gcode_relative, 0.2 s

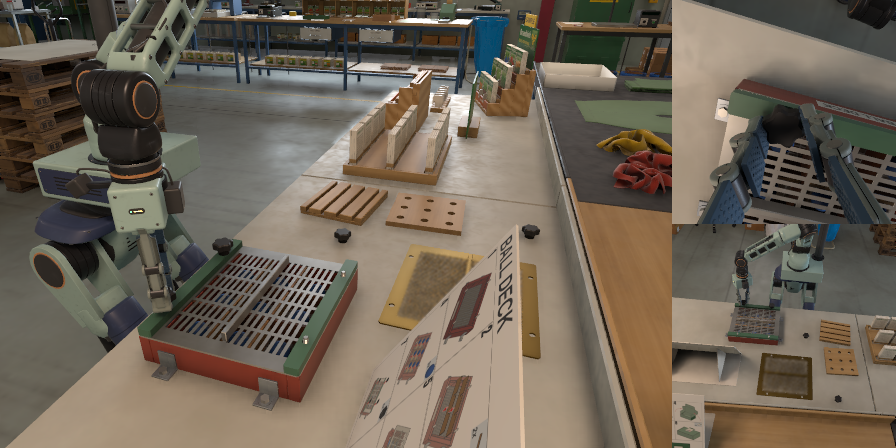R 344 -314 94, 0 0 -100, -52 86 0, 31. Base. Camera 767 -767 500, -28 84 -46, 95 32 0

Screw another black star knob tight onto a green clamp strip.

G91 G1 X-0.7 Y0.0 Z-0.1 A0.3 B-0.1 C-20.2 S0.0
